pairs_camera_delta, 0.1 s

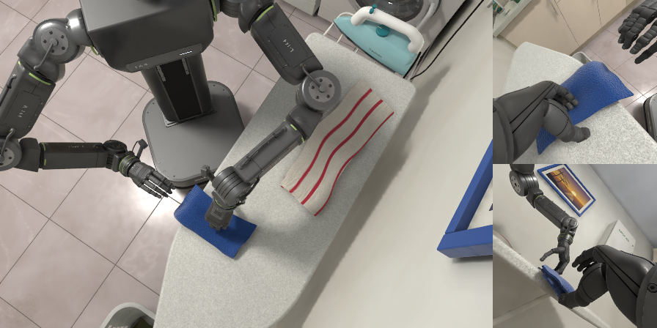R -216 67 1131, 76 61 22, 31 -3 -95, 52, tips 13 7 104, 18 71 105, 3 72 105, -10 72 102, -23 74 92. L -74 120 1106, 11 -4 99, 49 -87 -9, 43, tips 13 -10 104, 17 -66 105, 3 -66 105, -11 -68 102, -23 -71 92. Camera 2003, -1 -26 -96

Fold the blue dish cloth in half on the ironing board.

R: position x=+0 y=+0 z=+0 rotation rx=+0.2 ry=+0.1 rz=-0.1 grip=+1 thumb thumb_x=+0 thumb_y=+0 thumb_z=+0 index index_x=+0 index_y=+0 index_z=+0 middle middle_x=+0 middle_y=+0 middle_z=+0 ring ring_x=+0 ring_y=+0 ring_z=+0 little little_x=+0 little_y=+0 little_z=+0 | L: position x=-1 y=+1 z=+1 rotation rx=+0.0 ry=+0.1 rz=+0.1 grip=+5 thumb thumb_x=+0 thumb_y=+0 thumb_z=+0 index index_x=+1 index_y=-6 index_z=-1 middle middle_x=+0 middle_y=-6 middle_z=+0 ring ring_x=+0 ring_y=-2 ring_z=+1 little little_x=+0 little_y=+0 little_z=+0
